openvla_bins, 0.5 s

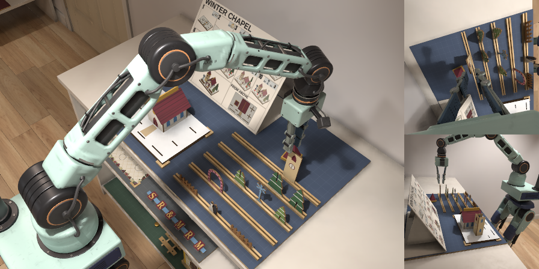R 250 23 1170, 0 64 77, -75 51 -42, 22. Base. Camera 1914, 0 -64 -77

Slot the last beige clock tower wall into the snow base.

137 137 127 128 128 128 41 128 128 128
